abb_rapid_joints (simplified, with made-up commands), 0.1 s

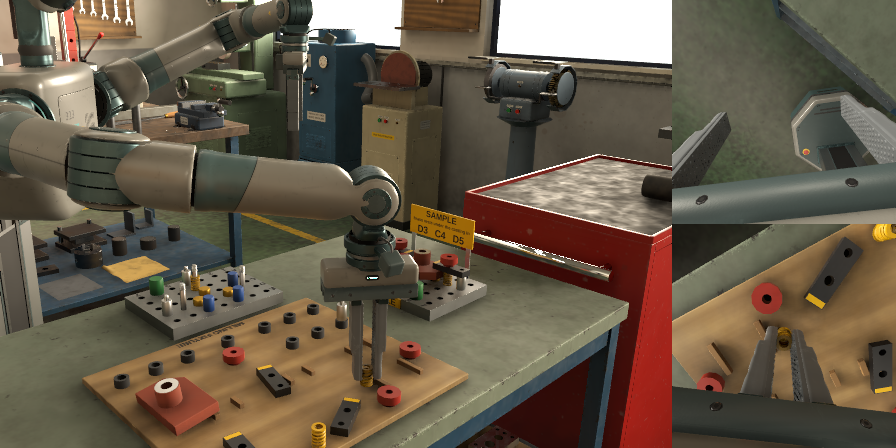R joints 94 49 -103 59 -82 83 -90, 716 -523 43, 0 0 -100, -99 -16 0, 16. L joints 119 46 -97 105 -68 98 -121, 556 259 273, 0 0 -100, 0 -100 0, 128. Torso joints 670. Base. Camera 684 -1390 540, -2 95 -31, 100 2 1
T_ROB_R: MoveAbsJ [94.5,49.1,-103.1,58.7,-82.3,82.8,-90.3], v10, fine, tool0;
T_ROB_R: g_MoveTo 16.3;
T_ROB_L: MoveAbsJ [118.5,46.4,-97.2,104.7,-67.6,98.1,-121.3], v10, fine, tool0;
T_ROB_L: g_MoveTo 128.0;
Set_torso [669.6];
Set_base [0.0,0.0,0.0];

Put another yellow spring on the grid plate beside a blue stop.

T_ROB_R: MoveAbsJ [97.9,49.4,-102.5,59.5,-82.1,86.7,-89.7], v200, fine, tool0;
T_ROB_R: g_MoveTo 8.8;
T_ROB_L: MoveAbsJ [118.6,46.4,-97.2,104.7,-67.6,98.1,-121.3], v10, fine, tool0;
Set_base [0.3,0.0,0.0];
